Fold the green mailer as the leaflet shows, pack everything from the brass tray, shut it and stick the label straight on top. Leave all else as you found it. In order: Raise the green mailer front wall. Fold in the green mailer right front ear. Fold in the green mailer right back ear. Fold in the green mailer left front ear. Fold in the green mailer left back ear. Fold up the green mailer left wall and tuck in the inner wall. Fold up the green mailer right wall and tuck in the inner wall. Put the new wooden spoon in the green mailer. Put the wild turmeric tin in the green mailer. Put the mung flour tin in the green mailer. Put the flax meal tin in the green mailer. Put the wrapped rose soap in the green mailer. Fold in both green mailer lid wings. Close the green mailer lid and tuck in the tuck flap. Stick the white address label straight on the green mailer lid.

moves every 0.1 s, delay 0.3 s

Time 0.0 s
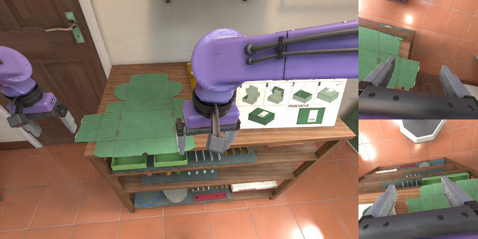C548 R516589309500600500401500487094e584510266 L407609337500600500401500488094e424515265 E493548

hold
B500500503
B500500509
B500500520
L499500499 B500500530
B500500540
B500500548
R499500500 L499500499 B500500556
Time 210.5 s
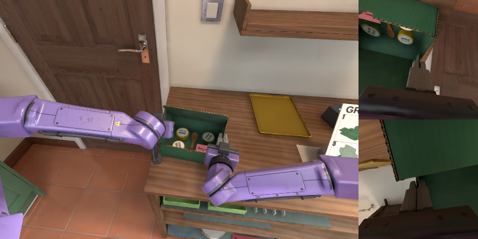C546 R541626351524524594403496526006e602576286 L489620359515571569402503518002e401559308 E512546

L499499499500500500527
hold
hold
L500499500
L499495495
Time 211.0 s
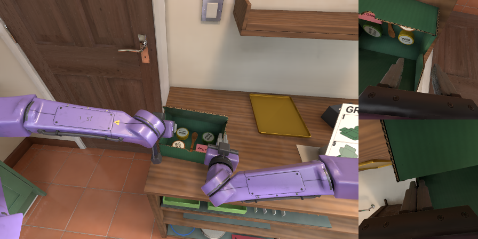C546 R541626351524524594403496526006e602576286 L489620359515572568402503518069e401558308 E512546

L498490490
L497485485
L494482485500501501500
L485485493498506504500
L475489503496513507500
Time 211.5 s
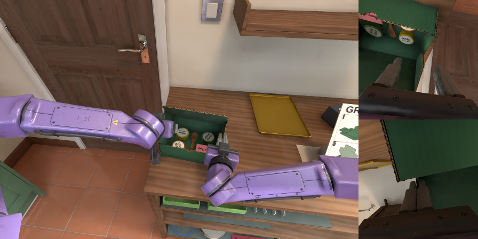C546 R541626351524524594403496526006e602576286 L489618357515572568402503519069e400558307 E512546

L467492511494518508500
L465493512494519509500
L467492512494519509500
L470491511495519510500
L475487510495520509500e489510487
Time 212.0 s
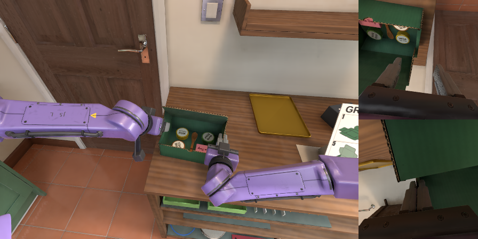C546 R541626351524525594403496526006e602576286 L481612355519576563405498532069e390559299 E512546

L481485509495520509500
L488484507494519509500
L494483506494519510500
L500481504494519510500
L503480504495519510500
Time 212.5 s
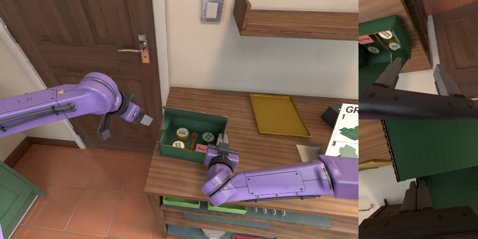C546 R541626351524525594403497526006e602576286 L468607360525584549421489560069e382564290 E512546

L505478503495519509500
L506477503495519509500
L507477503494520509500
L508478503494520509500
L509480503495519509500
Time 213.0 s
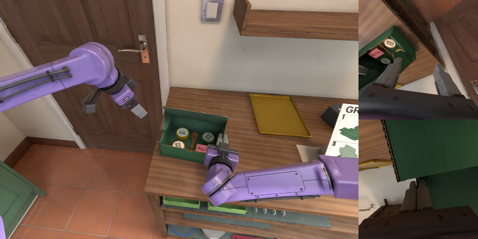C546 R541626351525525594404497526006e602576286 L467598362524591533445485582069e387558294 E512546

L510481503495519509500
L513483503495519510500e528487517
L517484504495519509500
L532486506495517508500
L547488508495515508500
